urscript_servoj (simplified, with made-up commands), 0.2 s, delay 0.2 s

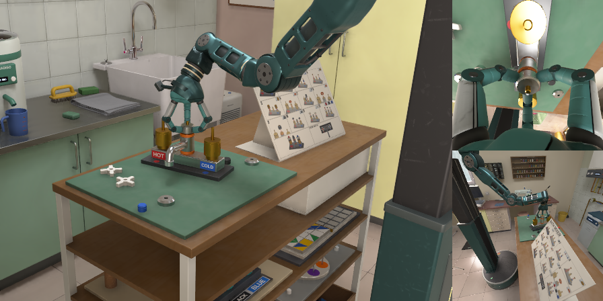R joints 6 36 66 40 -96 102, 583 15 119, 0 -1 -100, -20 -98 1, 33, tips 0 -24 135, 21 12 136, -22 13 136. Torso joints 833. Base. Camera -417 900 568, 65 -68 -35, -71 -70 4
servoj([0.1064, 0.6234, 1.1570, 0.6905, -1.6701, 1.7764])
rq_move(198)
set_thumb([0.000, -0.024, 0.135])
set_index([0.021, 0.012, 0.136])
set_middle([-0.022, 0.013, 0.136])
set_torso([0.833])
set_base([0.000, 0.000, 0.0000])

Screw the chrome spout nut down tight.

servoj([0.0448, 0.4590, 1.4528, 0.3667, -1.3146, 2.5905])
rq_move(224)
set_thumb([0.000, -0.017, 0.131])
set_index([0.009, 0.005, 0.129])
set_middle([-0.010, 0.006, 0.129])
set_base([0.000, 0.000, 0.0001])
